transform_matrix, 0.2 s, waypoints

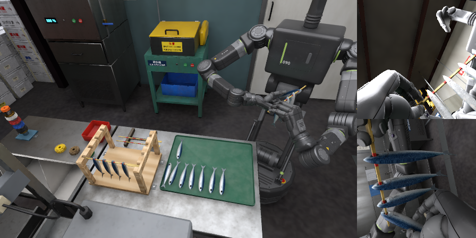R 289 27 284, -72 58 38, 22 71 -67, 8, tips 16 31 124, 15 62 125, 7 45 63, -10 43 56, -22 42 51. L 455 23 330, -40 -90 -17, 20 9 -97, 0, tips 16 -39 124, 22 -54 126, 4 -51 125, -12 -48 121, -28 -49 109. Base. Camera 1167 105 876, -57 -46 -68, -58 81 -7
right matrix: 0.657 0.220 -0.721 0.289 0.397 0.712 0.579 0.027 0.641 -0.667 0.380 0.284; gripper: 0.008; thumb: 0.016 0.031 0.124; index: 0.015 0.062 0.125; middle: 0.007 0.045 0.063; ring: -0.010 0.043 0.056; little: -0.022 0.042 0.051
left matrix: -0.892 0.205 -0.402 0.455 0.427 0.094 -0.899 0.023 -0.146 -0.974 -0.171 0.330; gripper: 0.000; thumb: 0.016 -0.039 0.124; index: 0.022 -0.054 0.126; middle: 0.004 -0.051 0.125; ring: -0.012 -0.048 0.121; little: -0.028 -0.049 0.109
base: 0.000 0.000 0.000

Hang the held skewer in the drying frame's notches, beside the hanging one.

right matrix: 0.657 0.221 -0.721 0.288 0.397 0.712 0.579 0.027 0.641 -0.667 0.380 0.284; gripper: 0.000; thumb: 0.017 0.040 0.122; index: 0.017 0.053 0.122; little: -0.021 0.041 0.052
left matrix: -0.893 0.203 -0.403 0.455 0.427 0.094 -0.899 0.023 -0.145 -0.975 -0.171 0.330; thumb: 0.017 -0.060 0.115; index: 0.020 -0.044 0.121; middle: 0.005 -0.045 0.122; ring: -0.011 -0.044 0.119
